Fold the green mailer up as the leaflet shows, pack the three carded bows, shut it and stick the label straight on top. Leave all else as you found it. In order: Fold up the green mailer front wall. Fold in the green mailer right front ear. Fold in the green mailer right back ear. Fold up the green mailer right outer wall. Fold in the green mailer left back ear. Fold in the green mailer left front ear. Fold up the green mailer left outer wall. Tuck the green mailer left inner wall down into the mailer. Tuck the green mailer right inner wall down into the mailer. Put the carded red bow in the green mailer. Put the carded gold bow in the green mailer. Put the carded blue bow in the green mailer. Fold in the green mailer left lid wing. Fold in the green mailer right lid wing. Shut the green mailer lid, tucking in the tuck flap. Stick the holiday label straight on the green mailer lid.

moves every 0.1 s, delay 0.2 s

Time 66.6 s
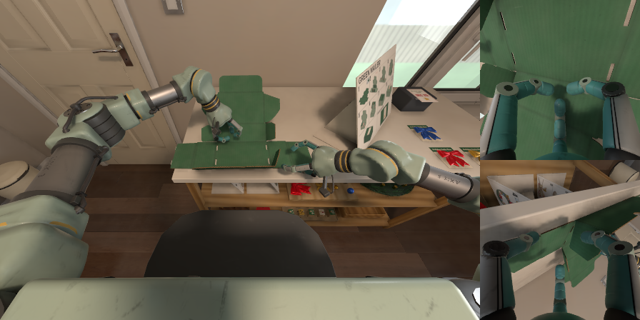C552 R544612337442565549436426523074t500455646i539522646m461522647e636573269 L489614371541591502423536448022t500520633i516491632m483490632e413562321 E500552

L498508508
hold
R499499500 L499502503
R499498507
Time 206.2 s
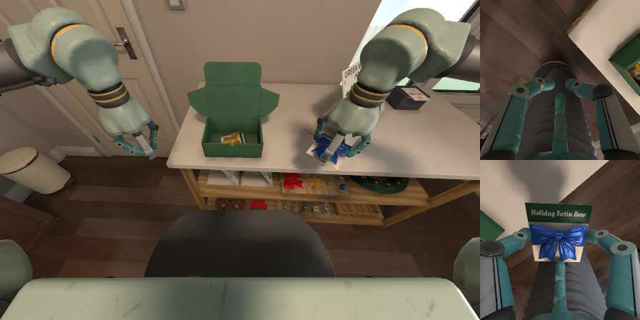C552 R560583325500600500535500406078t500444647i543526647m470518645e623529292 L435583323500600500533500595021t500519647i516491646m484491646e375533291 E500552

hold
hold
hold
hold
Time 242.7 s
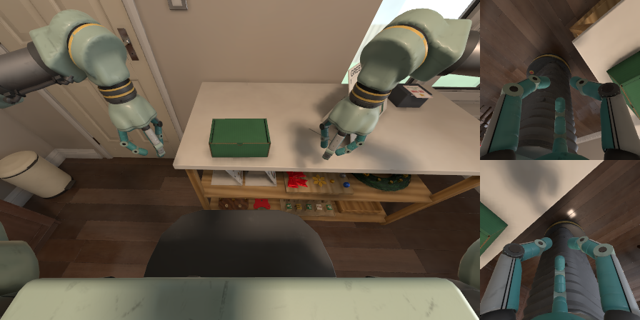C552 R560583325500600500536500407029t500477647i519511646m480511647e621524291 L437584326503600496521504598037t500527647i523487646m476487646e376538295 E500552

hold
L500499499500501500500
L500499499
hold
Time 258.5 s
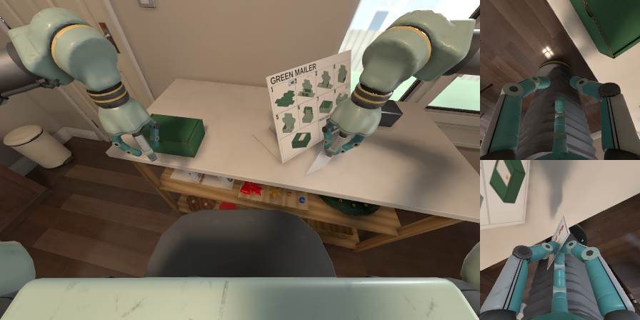C552 R560583325500600500536500407000t500489645i506502645m494502645e621522289 L435583323500600500533500595037t500527647i523487646m476487646e374536291 E500552

B500520495
B500531492
B499542489
B499551487
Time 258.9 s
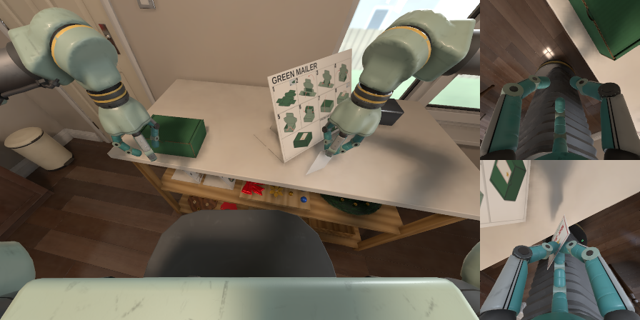C552 R559584325499600500536500407000t500489645i506502645m494502645e621522290 L434583323499600500533500595037t500527647i523487646m476487646e373536291 E500552

R498498499 B500558485
B500563483
B500568482
B500571481
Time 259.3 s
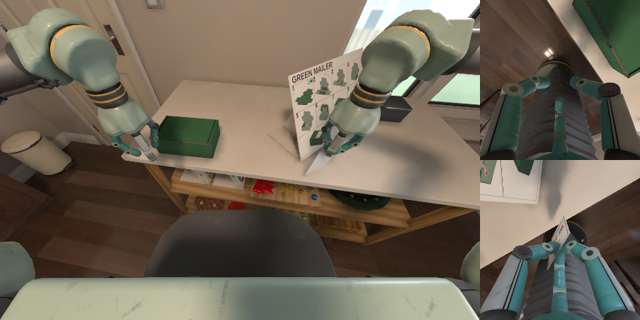C552 R560583325500600500536500407000t500489645i506502645m494502645e624522291 L434583323500600500532500595037t500527647i523487646m476487646e376536291 E500552

B500572481
B500571481
B500568482
B500563483
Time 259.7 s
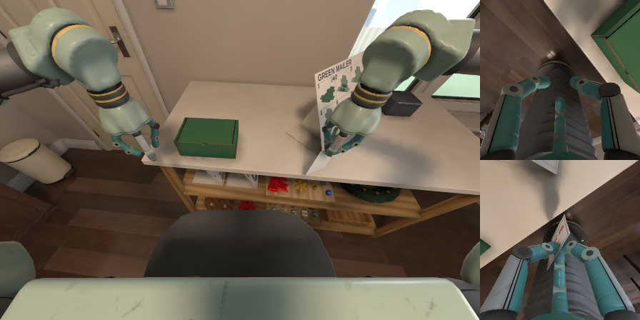C552 R560583325500600500536500407000t500489645i506502645m494502645e625522290 L435583323500600500533500595037t500527647i523487646m476487646e377536291 E500552

B500558485
B500550487
B499542489
B499532492
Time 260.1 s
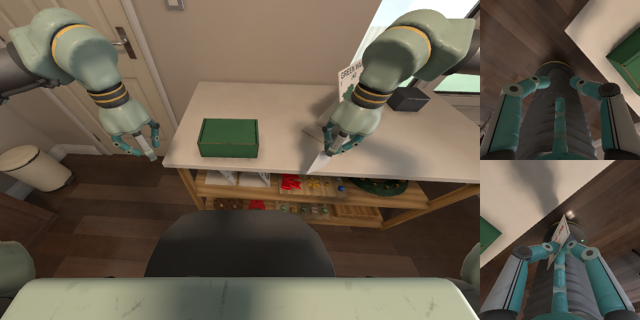C552 R560583325500600500536500407000t500489645i506502645m494502645e624522290 L435583323500600500533500595037t500527647i523487646m476487646e377536291 E500552

B500521494
B500510497
hold
hold
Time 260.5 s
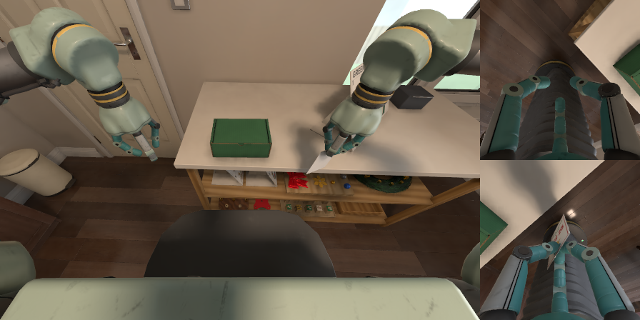C552 R561583325500600500536500407000t500489645i506502645m494502645e624522290 L436583323500600500533500595037t500527647i523487646m476487646e376536292 E500552

hold
hold
hold
hold
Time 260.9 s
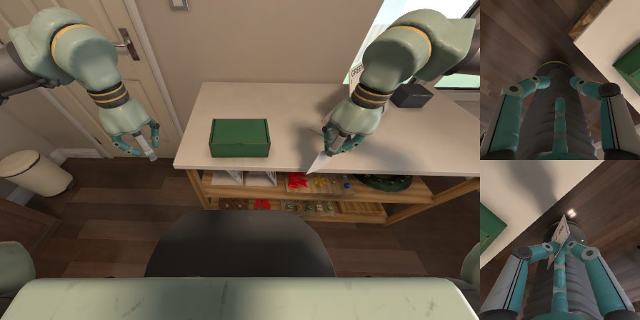C552 R560583325499600500536500407000t500489645i506502645m494502645e621522289 L435583323500600500533500595037t500527647i523487646m476487646e373536291 E500552

hold
hold
R479493507509503502500
R457486515517507503500
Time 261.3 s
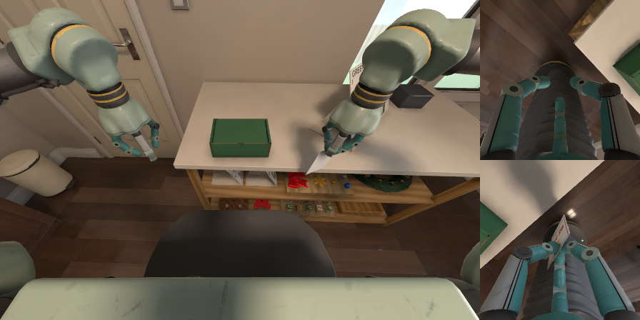C552 R560583325500600500536500407000t500489645i506502645m494502645e621522289 L435583323500600500533500595037t500527647i523487646m476487646e374536291 E500552

R438480522525509504500
R431479524527510505500
R429478525528510505500
R429479525528511506500
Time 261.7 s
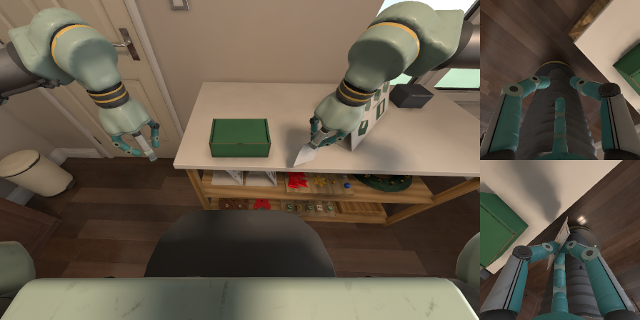C552 R547580330498598518529518406000t500489645i506502645m494502645e616519294 L435583323500600500533500595037t500527647i523487646m476487646e373536291 E500552

R430479525528511506500
R430479525528511506500
R431479525528510506500
R432480524527510506500e421478521
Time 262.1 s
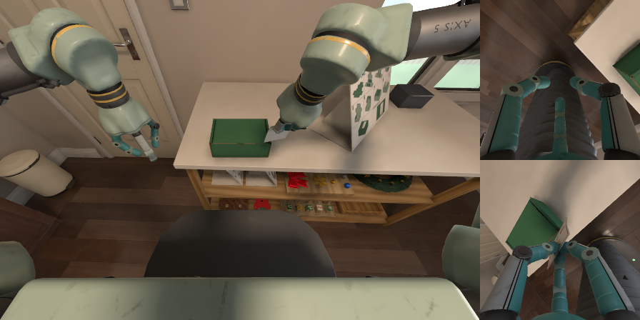C552 R525573339496588547516547413000t500489645i506502645m494502645e599513305 L435583323500600500533500595037t500527647i523487646m476487646e374536291 E500552

R439482522525509505500
R449485518521507504500
R468490511514505503500
R484494505
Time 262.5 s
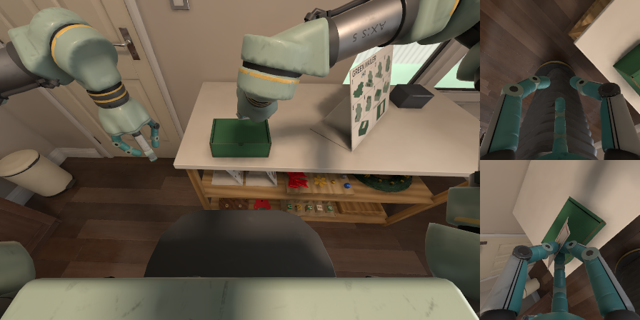C552 R504567348498571570504570429000t500489645i506502645m494502645e575505312 L435583323500600500533500595037t500527647i523487646m476487646e374536291 E500552

hold
hold
hold
hold
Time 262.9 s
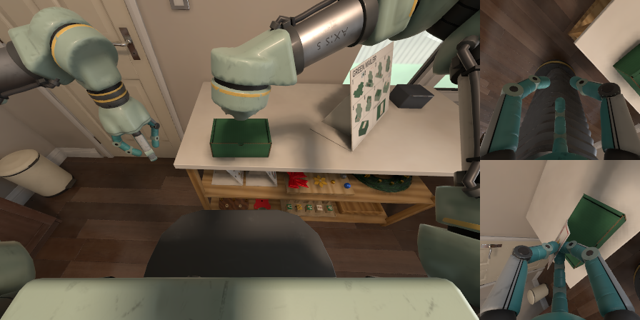C552 R498565350499564576500576436000t500489645i506502645m494502645e564503313 L435583323500600500533500595037t500527647i523487646m476487646e374536291 E500552

hold
hold
R502499499
hold
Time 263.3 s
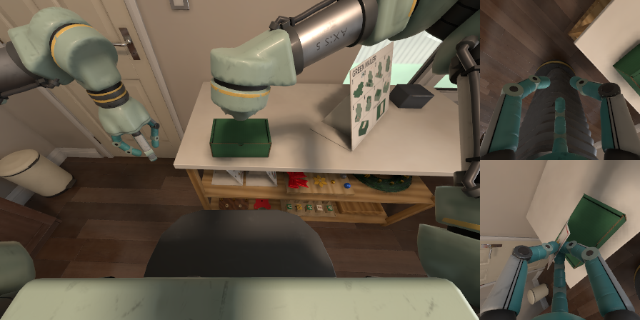C552 R498565350499564576501576436000t500489645i506502645m494502645e564503313 L435583323500600500533500595037t500527647i523487646m476487646e374536291 E500552

hold
hold
hold
R501510510500501500500 L511499521500496500500
R501523521500502500500 L522499544501492500500
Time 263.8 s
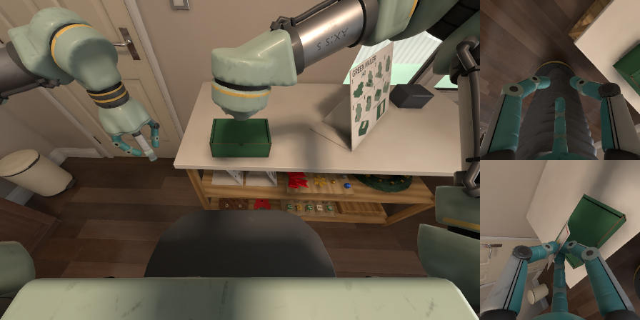C552 R498565350499564576501576436000t500489645i506502645m494502645e564503313 L435583323500600500533500595037t500527647i523487646m476487646e374536291 E500552

R500534530500503500500 L532500564501488500500
R501539533500503500500 L536501572501487500500
R500538526501503500500 L536501573501487500500
R500536516 L535500572502487500500
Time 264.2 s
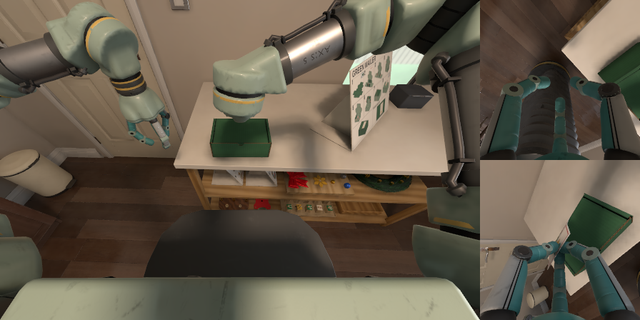C552 R498572357501565576499576435000t500489645i506502645m494502645e563508317 L441583337500600500524500597037t500527647i523487646m476487646e381535299 E500552

R500530504 L535499570502487500500
R501525496 L537499569502487500500
R501520491 L545501562502488500500
R501518488 L555503552502490500500
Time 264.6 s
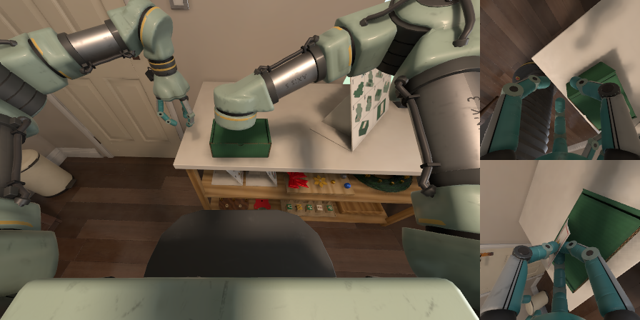C552 R497583362503564577498577436000t500489645i506502645m494502645e560516321 L452584360500600500510500599037t500527647i523487646m476487646e397534312 E500552

R500518487 L566506534
R500518487e490505503 L572507517501496500500
R500518489e488501501 L569507505
R500518490e487501501 L560507499
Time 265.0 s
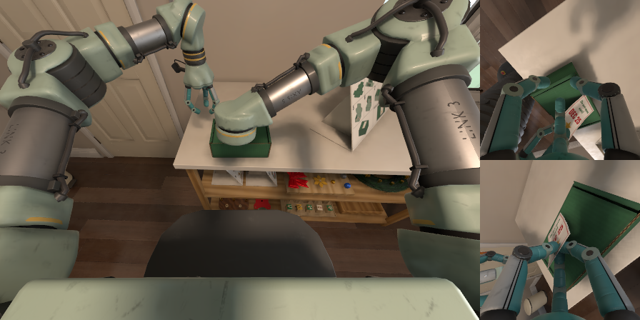C552 R497590359502564577498577436000t500489645i506502645m494502645e558520322 L469585376500600501500499600037t500527647i523487646m476487646e420534321 E500552

R499519492 L547509495501500500500
R500518493 L536511492
R500514495 L530513490
L526515489
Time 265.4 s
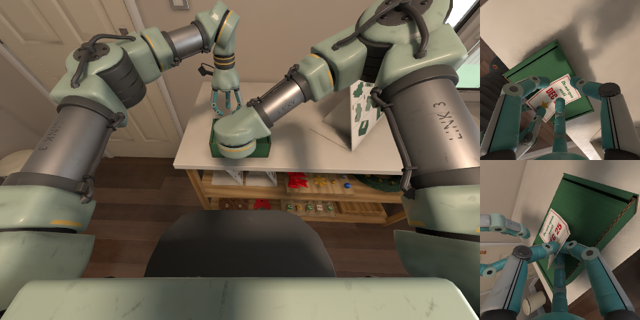C552 R497596356502564577498577436000t500489645i506502645m494502645e553520323 L487588377500600501499499600037t500527647i523487646m476487646e438536325 E500552

L521518489
L516522490
L509523492
L504522494
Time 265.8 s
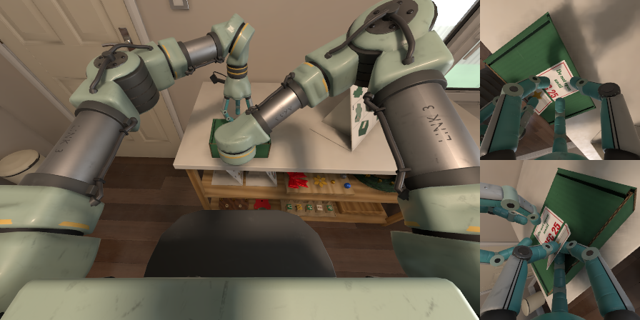C552 R497599355502564577498577436000t500489645i506502645m494502645e552523323 L495594374500600502499498600037t500527647i523487646m476487646e443539326 E500552

L501515496
L500508497
hold
hold
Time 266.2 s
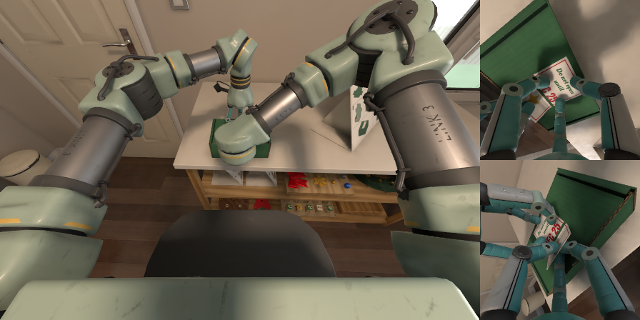C552 R497599355502564577498577436000t500489645i506502645m494502645e552523323 L497599373500600502499498600037t500527647i523487646m477487646e443544327 E500552

Rt500504498i492497496m507497496 Li500500501
Rt500501500i497499499m502499499 Lt500499500
Rt500499500i501500500m499500500 Lm501500501
Rt500498500i502501500m498501500
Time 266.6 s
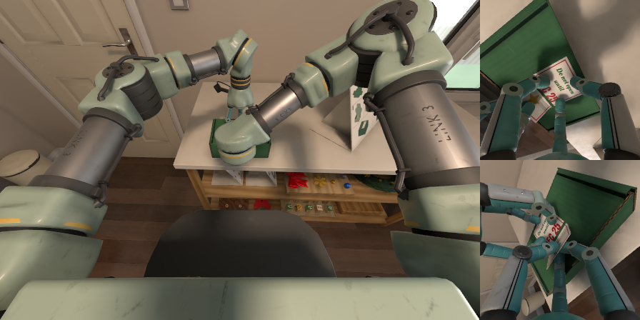C552 R497599356502564577498577436000t500489645i506502646m494502645e552523324 L497600373500600502499498600037t500527647i523487646m477487646e443544327 E500552

Rt500497500i503502500m497502500
Rt500496500i504502500m497502500
Rt500488500i515509500m487508500
Rt500491500i518511500
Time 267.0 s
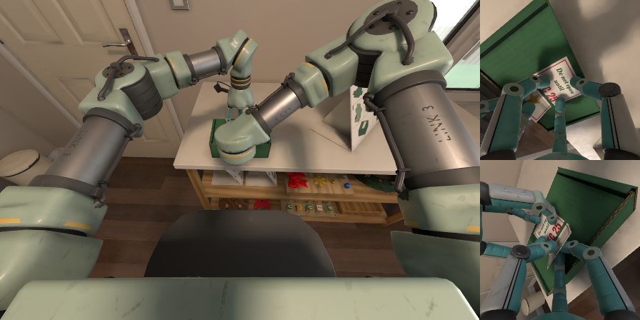C552 R497599356502564577498577436005t500486646i507503646m491504646e552523324 L497600373500600502499498600037t500527647i523487647m477487647e443544327 E500552

Rt500494501i519511501m491506501 Lm500499500
Ri515508501m495503501 Li501500501
Ri513506502m497503502
Ri512506502m497503501 Lt500502501i502500501
